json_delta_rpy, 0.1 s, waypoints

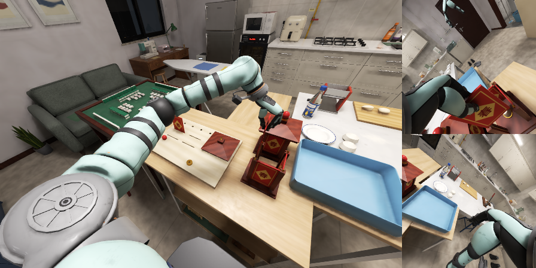R 379 -323 427, -1 0 -100, 92 -40 -1, 81, tips 13 -10 103, 18 89 104, 3 90 105. L 540 60 294, 0 -7 -100, -8 99 -7, 0, tips 13 -30 105, 17 -42 105, 3 -43 105. Base. Head 33 38. Camera 122 46 612, 59 43 -68, 54 -84 -6

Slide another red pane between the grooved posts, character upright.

{"right": {"position": {"x": 0.1, "y": -0.5, "z": -0.1}, "rotation": {"roll": -0.1, "pitch": -0.2, "yaw": 0.3}}, "left": {"position": {"x": 0.1, "y": 0.0, "z": 0.2}, "rotation": {"roll": 0.0, "pitch": 0.0, "yaw": 0.5}, "thumb": {"thumb_x": 1.0, "thumb_y": -8.4, "thumb_z": -2.9}, "index": {"index_x": -0.4, "index_y": 4.1, "index_z": -1.3}, "middle": {"middle_x": 0.3, "middle_y": 3.3, "middle_z": -1.2}}, "base": {"forward": 0.0, "left": 0.3, "turn_left": 0.0}, "head": {"pan": -0.1, "tilt": -0.1}}
